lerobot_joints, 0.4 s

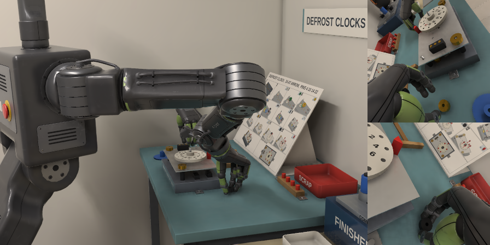R joints 93 41 -123 112 -145 50 -92, 488 -146 15, 1 0 -100, 98 18 1, 17, tips 15 29 124, 24 61 126, 6 61 126, -10 42 56, -22 42 51. L joints 65 26 -49 48 90 -90 -82, 577 194 59, 1 0 -100, 11 99 0, 31, tips 15 -24 124, 24 -70 125, 6 -70 125, -10 -40 66, -22 -39 60. Torso joints 439. Base. Camera -305 -1091 514, 54 80 -24, 82 -57 -3
{"right_j1.pos": 92.7, "right_j2.pos": 41.3, "right_j3.pos": -122.9, "right_j4.pos": 111.9, "right_j5.pos": -145.0, "right_j6.pos": 50.4, "right_j7.pos": -91.5, "right_grip.pos": 17, "right_thumb_x.pos": 14.5, "right_thumb_y.pos": 29.3, "right_thumb_z.pos": 124.4, "right_index_x.pos": 23.7, "right_index_y.pos": 61.0, "right_index_z.pos": 125.7, "right_middle_x.pos": 6.1, "right_middle_y.pos": 60.7, "right_middle_z.pos": 125.5, "right_ring_x.pos": -10.3, "right_ring_y.pos": 42.1, "right_ring_z.pos": 56.2, "right_little_x.pos": -21.9, "right_little_y.pos": 41.9, "right_little_z.pos": 50.6, "left_j1.pos": 64.6, "left_j2.pos": 25.9, "left_j3.pos": -48.7, "left_j4.pos": 48.3, "left_j5.pos": 90.5, "left_j6.pos": -89.5, "left_j7.pos": -82.4, "left_grip.pos": 32, "left_thumb_x.pos": 15.2, "left_thumb_y.pos": -24.1, "left_thumb_z.pos": 124.1, "left_index_x.pos": 24.2, "left_index_y.pos": -69.9, "left_index_z.pos": 125.3, "left_middle_x.pos": 5.8, "left_middle_y.pos": -69.6, "left_middle_z.pos": 125.0, "left_ring_x.pos": -10.0, "left_ring_y.pos": -40.1, "left_ring_z.pos": 66.1, "left_little_x.pos": -21.6, "left_little_y.pos": -38.9, "left_little_z.pos": 59.6, "t1.pos": 438.7, "forward.pos": 0.0, "left.pos": 0.0, "turn_left.pos": 0.0}

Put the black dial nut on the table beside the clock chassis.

{"right_j1.pos": 92.7, "right_j2.pos": 41.6, "right_j3.pos": -123.1, "right_j4.pos": 112.0, "right_j5.pos": -145.4, "right_j6.pos": 49.6, "right_j7.pos": -92.2, "right_grip.pos": 22, "right_thumb_x.pos": 14.6, "right_thumb_y.pos": 26.2, "right_thumb_z.pos": 124.4, "right_index_x.pos": 24.1, "right_index_y.pos": 64.2, "right_index_z.pos": 125.9, "right_middle_x.pos": 6.3, "right_middle_y.pos": 64.1, "right_middle_z.pos": 125.7, "right_ring_x.pos": -10.3, "right_ring_y.pos": 41.3, "right_ring_z.pos": 56.1, "right_little_x.pos": -21.4, "right_little_y.pos": 41.5, "right_little_z.pos": 50.8, "left_j1.pos": 64.6, "left_j2.pos": 25.9, "left_j3.pos": -48.7, "left_j4.pos": 48.2, "left_j5.pos": 90.5, "left_j6.pos": -89.5, "left_j7.pos": -82.4, "left_grip.pos": 32, "left_thumb_x.pos": 15.2, "left_thumb_y.pos": -23.7, "left_thumb_z.pos": 124.4, "left_index_x.pos": 24.2, "left_index_y.pos": -70.5, "left_index_z.pos": 125.2, "left_middle_x.pos": 5.7, "left_middle_y.pos": -69.7, "left_middle_z.pos": 125.0, "left_ring_x.pos": -10.0, "left_ring_y.pos": -40.4, "left_ring_z.pos": 65.6, "left_little_x.pos": -21.0, "left_little_y.pos": -39.5, "left_little_z.pos": 58.9, "t1.pos": 438.7, "forward.pos": -0.1, "left.pos": 0.0, "turn_left.pos": 0.0}
